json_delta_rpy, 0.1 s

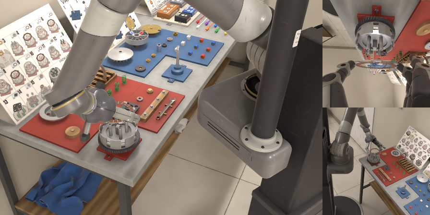R 383 291 144, 38 -62 -68, 86 51 2, 116, tips 0 -71 176, 30 98 176, 0 68 178, -30 104 173. Base. Camera -438 689 862, 65 -45 -61, -57 -82 1

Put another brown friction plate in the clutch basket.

{"arm": {"position": {"x": -1.8, "y": 0.7, "z": -8.7}, "rotation": {"roll": -0.3, "pitch": -0.2, "yaw": -0.3}, "grip": 0.66}}
